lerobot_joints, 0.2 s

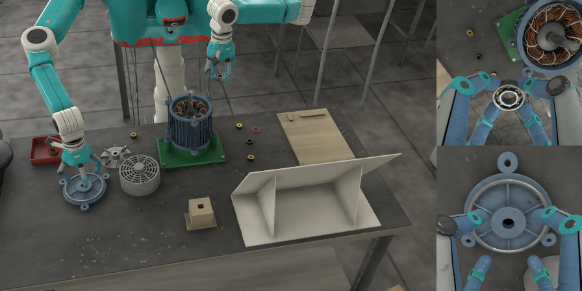R joints 67 42 -71 52 84 -75 -83, 586 -334 70, 0 0 -100, -26 96 0, 67, tips 0 -40 123, 40 0 123, 0 40 123, -40 0 123. L joints 85 40 -61 96 -88 101 6, 452 110 298, 0 0 -100, 38 -93 0, 31, tips 0 21 123, 22 0 123, 0 -23 123, -22 0 123. Torso joints 467. Base. Camera 1606 -150 1118, -71 16 -69, 19 98 4
{"right_j1.pos": 66.7, "right_j2.pos": 41.9, "right_j3.pos": -71.4, "right_j4.pos": 51.5, "right_j5.pos": 84.1, "right_j6.pos": -75.4, "right_j7.pos": -83.4, "right_grip.pos": 53, "right_thumb_x.pos": 0.0, "right_thumb_y.pos": -39.9, "right_thumb_z.pos": 123.0, "right_index_x.pos": 40.0, "right_index_y.pos": 0.0, "right_index_z.pos": 123.0, "right_middle_x.pos": 0.0, "right_middle_y.pos": 40.1, "right_middle_z.pos": 123.0, "right_ring_x.pos": -39.8, "right_ring_y.pos": 0.0, "right_ring_z.pos": 123.1, "left_j1.pos": 85.2, "left_j2.pos": 39.7, "left_j3.pos": -60.5, "left_j4.pos": 96.0, "left_j5.pos": -87.7, "left_j6.pos": 101.2, "left_j7.pos": 5.5, "left_grip.pos": 24, "left_thumb_x.pos": 0.0, "left_thumb_y.pos": 21.4, "left_thumb_z.pos": 122.7, "left_index_x.pos": 22.1, "left_index_y.pos": 0.0, "left_index_z.pos": 122.8, "left_middle_x.pos": 0.0, "left_middle_y.pos": -22.9, "left_middle_z.pos": 122.5, "left_ring_x.pos": -21.9, "left_ring_y.pos": 0.0, "left_ring_z.pos": 122.7, "t1.pos": 466.9, "forward.pos": 0.0, "left.pos": 0.0, "turn_left.pos": 0.0}

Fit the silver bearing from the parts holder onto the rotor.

{"right_j1.pos": 66.7, "right_j2.pos": 41.9, "right_j3.pos": -71.4, "right_j4.pos": 51.6, "right_j5.pos": 84.2, "right_j6.pos": -75.4, "right_j7.pos": -83.4, "right_grip.pos": 53, "right_thumb_x.pos": 0.0, "right_thumb_y.pos": -40.0, "right_thumb_z.pos": 122.8, "right_index_x.pos": 40.0, "right_index_y.pos": 0.0, "right_index_z.pos": 122.9, "right_middle_x.pos": 0.0, "right_middle_y.pos": 40.0, "right_middle_z.pos": 123.0, "right_ring_x.pos": -40.3, "right_ring_y.pos": 0.0, "right_ring_z.pos": 123.0, "left_j1.pos": 88.6, "left_j2.pos": 30.9, "left_j3.pos": -62.1, "left_j4.pos": 88.2, "left_j5.pos": -88.9, "left_j6.pos": 100.5, "left_j7.pos": 2.8, "left_grip.pos": 12, "left_thumb_x.pos": 0.0, "left_thumb_y.pos": 15.7, "left_thumb_z.pos": 120.6, "left_index_x.pos": 13.3, "left_index_y.pos": 0.0, "left_index_z.pos": 119.5, "left_middle_x.pos": 0.0, "left_middle_y.pos": -15.1, "left_middle_z.pos": 119.6, "left_ring_x.pos": -13.2, "left_ring_y.pos": 0.0, "left_ring_z.pos": 119.2, "t1.pos": 466.9, "forward.pos": 0.0, "left.pos": 0.0, "turn_left.pos": 0.0}
